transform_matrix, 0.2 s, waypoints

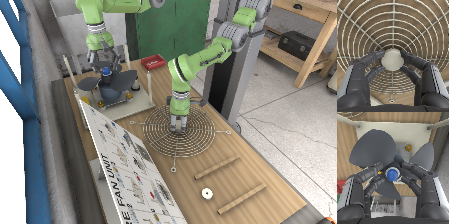R 661 -2 179, -1 0 -100, 100 -8 -1, 39, tips 18 -28 146, 18 28 146, -18 28 146, -18 -28 146. L 520 302 29, -1 -1 -100, 69 73 -1, 31, tips 19 23 145, 18 -24 145, -18 -23 145, -18 23 145. Base. Camera 877 728 630, -42 -59 -69, -82 58 1
right matrix: 0.085 0.996 -0.007 0.661 0.996 -0.085 -0.002 -0.002 -0.002 -0.006 -1.000 0.179; gripper: 0.039; thumb: 0.018 -0.028 0.146; index: 0.018 0.028 0.146; middle: -0.018 0.028 0.146; ring: -0.018 -0.028 0.146
left matrix: -0.728 0.685 -0.006 0.520 0.685 0.728 -0.006 0.302 0.001 -0.009 -1.000 0.029; gripper: 0.031; thumb: 0.019 0.023 0.145; index: 0.018 -0.024 0.145; middle: -0.018 -0.023 0.145; ring: -0.018 0.023 0.145
base: 0.000 0.000 0.000

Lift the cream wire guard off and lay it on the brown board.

right matrix: 0.085 0.996 -0.007 0.661 0.996 -0.085 -0.001 -0.002 -0.001 -0.007 -1.000 0.179; gripper: 0.040; thumb: 0.018 -0.027 0.146; index: 0.018 0.028 0.147; middle: -0.018 0.028 0.147; ring: -0.018 -0.028 0.147
left matrix: -0.728 0.686 -0.006 0.520 0.686 0.728 -0.005 0.301 0.001 -0.007 -1.000 0.028; gripper: 0.032; thumb: 0.019 0.024 0.145; index: 0.018 -0.025 0.145; middle: -0.018 -0.024 0.145; ring: -0.018 0.024 0.145
